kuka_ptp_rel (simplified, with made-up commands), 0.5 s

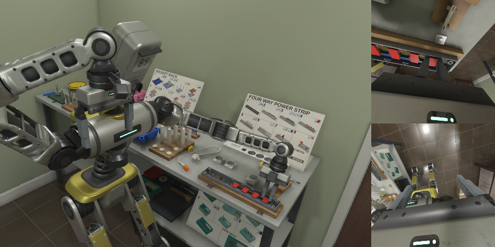R joints 164 40 -115 96 -33 112 -125, 282 -192 471, 0 0 -100, 0 -100 0, 110. L joints 51 49 -37 63 79 -95 94, 509 382 40, 1 -35 -94, 100 3 0, 19. Torso joints 376. Base. Camera 775 -522 793, -55 70 -45, 77 64 5

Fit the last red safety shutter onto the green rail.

L: PTP_REL {A1 -0.07, A2 -0.05, A3 0.01, A4 -0.13, A5 0.01, A6 0.06, A7 -0.51}
L: GRIP(33.9)
